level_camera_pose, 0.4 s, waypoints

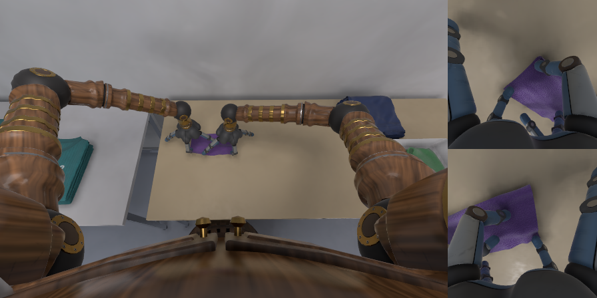R 27 883 489, 0 100 2, 41 2 -91, 72, tips 0 -47 179, 146 0 158, 0 45 179, -146 0 157. L -179 884 507, 0 100 2, 7 -2 100, 71, tips 0 48 178, 141 0 162, 0 -42 177, -143 0 160. Base. Camera 1702, 0 89 47, 100 0 0
R507721372500600502541502409072t500500500i500500500m500500500r500500500 L455721377500600502507498600071t500500500i500500500m500500500r500500500 B500500500

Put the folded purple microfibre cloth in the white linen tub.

R507721372499600502541503409077m499505502 L455721377500600502507498600091t500505501i505500495m500484503r498500498
